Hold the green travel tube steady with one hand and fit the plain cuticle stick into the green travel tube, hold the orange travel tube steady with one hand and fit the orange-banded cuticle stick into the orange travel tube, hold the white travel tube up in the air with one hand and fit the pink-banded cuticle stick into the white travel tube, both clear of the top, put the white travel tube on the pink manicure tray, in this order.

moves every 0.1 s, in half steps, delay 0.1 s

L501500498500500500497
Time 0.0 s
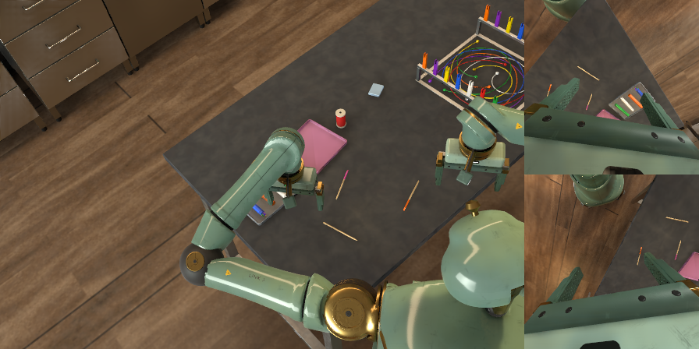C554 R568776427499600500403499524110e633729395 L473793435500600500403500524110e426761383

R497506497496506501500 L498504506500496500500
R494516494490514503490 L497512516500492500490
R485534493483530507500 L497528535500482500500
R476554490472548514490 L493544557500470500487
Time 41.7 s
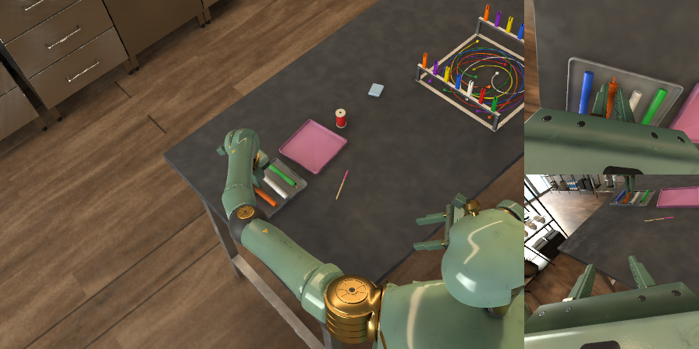C554 R544825426416550520523500597060e654808382 L439848484500600500573500568014e447778413

hold
hold
hold
hold
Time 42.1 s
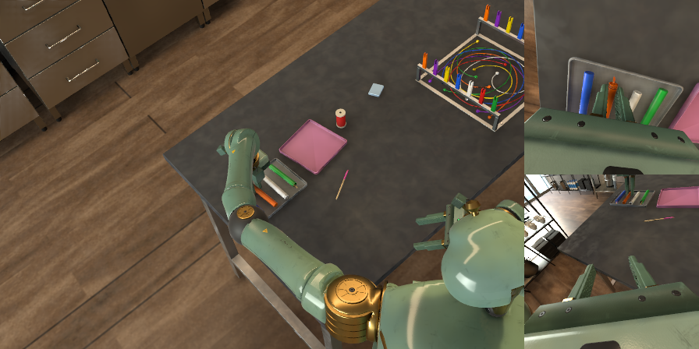C554 R544825426416550520523500597060e654808382 L439848484500600500573500568014e447778413

hold
hold
hold
hold
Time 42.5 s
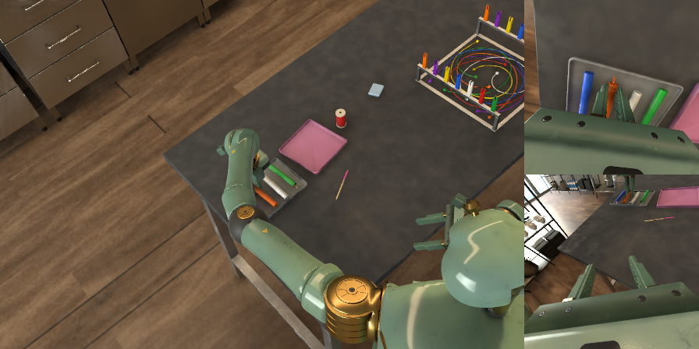C554 R544825426416550520523500597060e654808382 L439848484500600500573500568014e447778413

hold
hold
hold
hold
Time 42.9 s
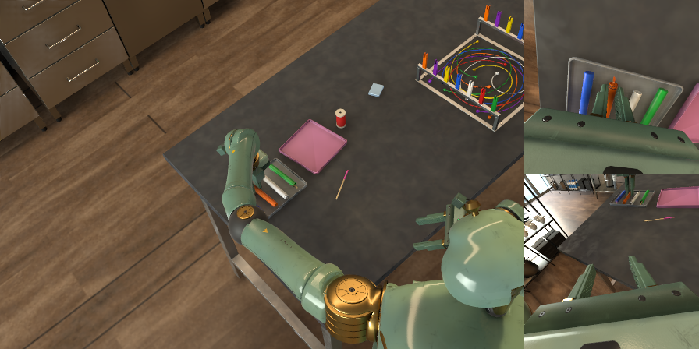C554 R544825426416550520523500597060e654808382 L439848484500600500573500568014e447778413

hold
hold
hold
hold
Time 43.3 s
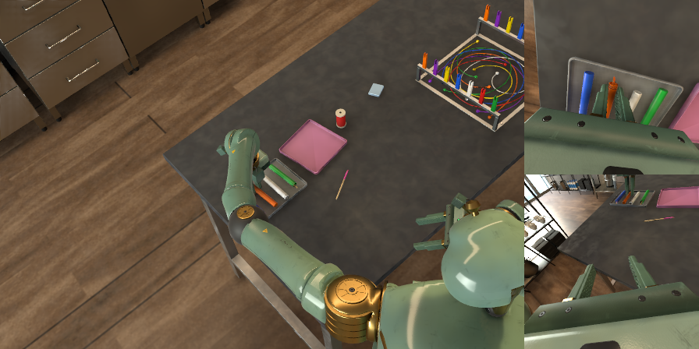C554 R544825426416550520523500597060e654808382 L439848484500600500573500568014e447778413

hold
hold
hold
hold
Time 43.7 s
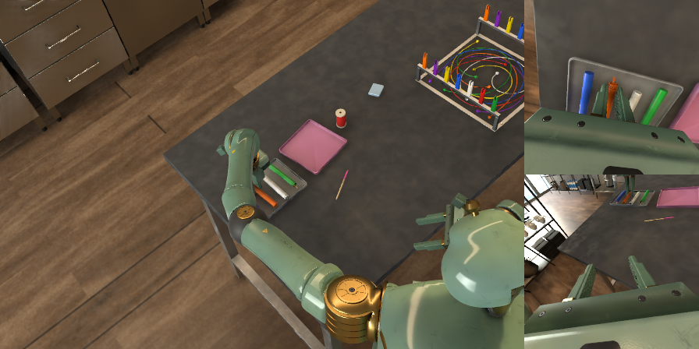C554 R544825426416550520523500597060e654808382 L439848484500600500573500568014e447778413

hold
hold
hold
L500500500500500500514
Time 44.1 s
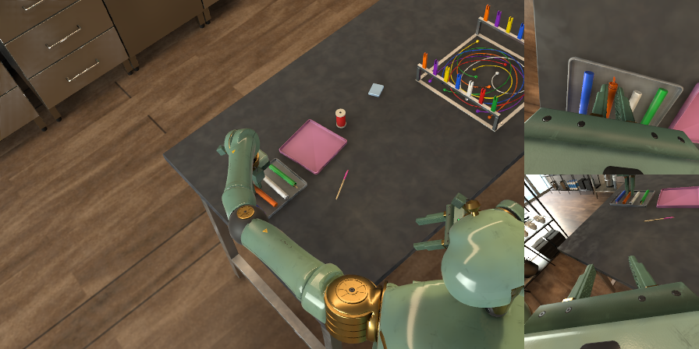C554 R544825426416550520523500597060e654808382 L439848484500600500573500568014e447778413

hold
hold
hold
L501496498
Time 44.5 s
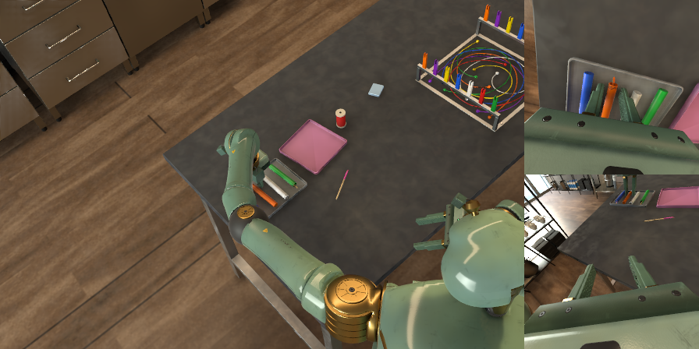C554 R544825426416550520523500597060e654808382 L439848484500600500573500568028e447778413

R502498507 L501486498
R505500516 L503472499
R508500532 L513454498
R512500546 L531444496500502500512
